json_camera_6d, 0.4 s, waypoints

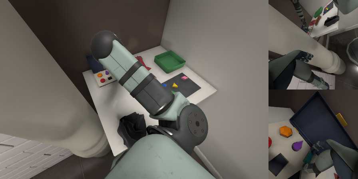R -156 -150 755, 0 59 81, -50 -70 51, 45, tips 13 10 104, 20 67 105, 5 67 105, -8 34 54. L -385 352 223, 0 58 82, -16 81 -57, 81, tips 13 10 103, 18 -89 104, 3 -90 105, -11 -90 102. Base. Head -46 54. Camera 551, 0 -58 -81
{"right": {"position": [-0.156, -0.150, 0.755], "rotation": [-0.865, 0.404, -0.296, -0.501, -0.700, 0.509], "gripper": 0.045, "thumb": [0.013, 0.010, 0.104], "index": [0.020, 0.067, 0.105], "middle": [0.005, 0.067, 0.105], "ring": [-0.008, 0.034, 0.054]}, "left": {"position": [-0.385, 0.352, 0.223], "rotation": [0.988, 0.130, -0.086, -0.156, 0.806, -0.570], "gripper": 0.081, "thumb": [0.013, 0.010, 0.103], "index": [0.018, -0.089, 0.104], "middle": [0.003, -0.090, 0.105], "ring": [-0.011, -0.090, 0.102]}, "base": [0.000, 0.000, 0.000], "head": [-0.798, 0.948]}

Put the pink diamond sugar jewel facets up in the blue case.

{"right": {"position": [-0.156, -0.154, 0.749], "rotation": [-0.865, 0.404, -0.296, -0.501, -0.700, 0.509], "gripper": 0.044, "thumb": [0.013, 0.011, 0.104], "index": [0.020, 0.068, 0.105], "middle": [0.005, 0.068, 0.105], "ring": [-0.008, 0.034, 0.056]}, "left": {"position": [-0.385, 0.352, 0.223], "rotation": [0.988, 0.130, -0.086, -0.156, 0.807, -0.570], "gripper": 0.081, "thumb": [0.013, 0.010, 0.103], "index": [0.018, -0.089, 0.104], "middle": [0.003, -0.089, 0.105], "ring": [-0.011, -0.090, 0.102]}, "base": [0.000, 0.000, 0.000], "head": [-0.798, 0.948]}
